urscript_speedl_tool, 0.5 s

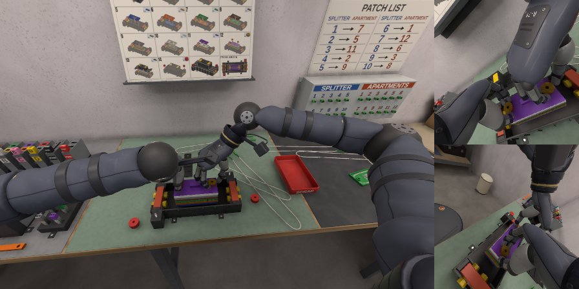R -13 421 347, 0 100 0, -93 0 -37, 21, tips 15 29 124, 24 65 126, 6 66 125, -9 39 58, -22 39 53. L -114 421 337, 0 100 0, 20 0 -98, 21, tips 14 -29 124, 24 -65 125, 6 -64 125, -10 -41 58, -22 -41 53. Base. Head -20 39. Camera 519, 0 63 78, 100 0 0

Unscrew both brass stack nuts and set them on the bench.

speedl(in_tool([0.002, 0.000, -0.001, 0.01, 0.00, 1.56]), a=5) # right
rq_move(183) # right
set_thumb([0.000, -0.003, 0.000]) # right
set_index([-0.001, 0.005, 0.000]) # right
set_middle([-0.001, 0.004, 0.000]) # right
set_ring([-0.002, 0.000, 0.006]) # right
set_little([0.000, 0.000, 0.006]) # right
speedl(in_tool([-0.003, 0.000, -0.001, 0.00, 0.00, 1.57]), a=5) # left
rq_move(182) # left
set_thumb([0.002, 0.004, 0.000]) # left
set_index([0.000, -0.002, 0.000]) # left
set_middle([0.000, -0.006, 0.000]) # left
set_ring([0.000, 0.001, 0.008]) # left
set_little([-0.001, 0.000, 0.006]) # left
set_base([0.000, 0.000, 0.000])
set_head([0.00, 0.00])
